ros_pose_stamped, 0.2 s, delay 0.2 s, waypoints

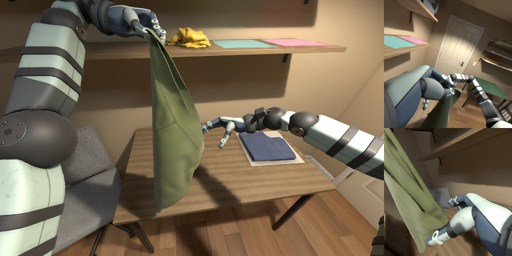R 491 -102 1199, -42 79 -45, 89 46 0, 81, tips 13 -10 103, 18 87 105, 3 89 106, -10 90 102. L 474 33 1485, -79 -51 -34, -53 85 -1, 0, tips 10 -32 105, 18 -41 105, 3 -42 106, -11 -38 102. Base. Head -5 38. Camera 142 -9 1515, 78 -7 -62, -8 -100 0
right_pose: {position: {x: 0.4906, y: -0.1022, z: 1.1992}, orientation: {x: -0.441, y: -0.728, z: -0.271, w: 0.449}}
right_gripper: {position: 0.0806}
right_thumb: {thumb_x: 0.0127, thumb_y: -0.0105, thumb_z: 0.1032}
right_index: {index_x: 0.0176, index_y: 0.0874, index_z: 0.1048}
right_middle: {middle_x: 0.0028, middle_y: 0.0889, middle_z: 0.1057}
right_ring: {ring_x: -0.0102, ring_y: 0.0899, ring_z: 0.1019}
left_pose: {position: {x: 0.4737, y: 0.0329, z: 1.4848}, orientation: {x: 0.225, y: -0.788, z: 0.164, w: 0.549}}
left_gripper: {position: 0.0000}
left_thumb: {thumb_x: 0.0099, thumb_y: -0.0320, thumb_z: 0.1049}
left_index: {index_x: 0.0182, index_y: -0.0407, index_z: 0.1051}
left_middle: {middle_x: 0.0032, middle_y: -0.0422, middle_z: 0.1064}
left_ring: {ring_x: -0.0107, ring_y: -0.0384, ring_z: 0.1021}
base: {forward: 0.0000, left: 0.0000, turn_left: 0.000}
head: {pan: -0.085, tilt: 0.662}

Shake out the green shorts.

right_pose: {position: {x: 0.4900, y: -0.1027, z: 1.1991}, orientation: {x: -0.435, y: -0.732, z: -0.267, w: 0.451}}
right_thumb: {thumb_x: 0.0128, thumb_y: -0.0100, thumb_z: 0.1033}
right_index: {index_x: 0.0176, index_y: 0.0888, index_z: 0.1047}
right_middle: {middle_x: 0.0029, middle_y: 0.0891, middle_z: 0.1057}
right_ring: {ring_x: -0.0101, ring_y: 0.0899, ring_z: 0.1019}
left_pose: {position: {x: 0.4731, y: 0.0333, z: 1.4849}, orientation: {x: 0.228, y: -0.787, z: 0.166, w: 0.549}}
left_thumb: {thumb_x: 0.0174, thumb_y: -0.0656, thumb_z: 0.0869}
left_index: {index_x: 0.0152, index_y: -0.0205, index_z: 0.0946}
left_middle: {middle_x: 0.0044, middle_y: -0.0305, middle_z: 0.0995}
left_ring: {ring_x: -0.0104, ring_y: -0.0387, ring_z: 0.1025}
base: {forward: 0.0006, left: -0.0001, turn_left: 0.000}
